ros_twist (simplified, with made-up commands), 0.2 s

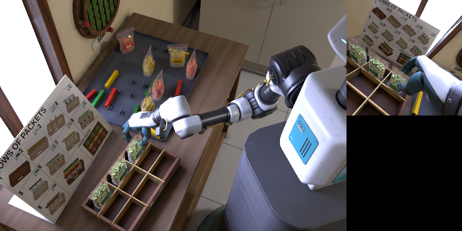R 423 -346 934, 27 12 -96, 79 -60 15, 32, tips 15 23 124, 24 70 125, 6 70 125, -10 40 67, -22 39 60. Base. Camera 513 340 2044, -18 -55 -82, -95 31 0

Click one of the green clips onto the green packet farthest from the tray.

twist: {linear: {x: 0.000, y: -0.001, z: 0.094}, angular: {x: 0.00, y: 0.00, z: 0.00}}
gripper: {position: 0.032}
thumb: {thumb_x: 0.000, thumb_y: 0.000, thumb_z: 0.000}
index: {index_x: 0.000, index_y: 0.000, index_z: 0.000}
middle: {middle_x: 0.000, middle_y: 0.000, middle_z: 0.000}
ring: {ring_x: 0.000, ring_y: 0.000, ring_z: 0.000}
little: {little_x: 0.000, little_y: 0.000, little_z: 0.000}
cmd_vel: {linear: {x: 0.000, y: 0.000}, angular: {z: 0.00}}
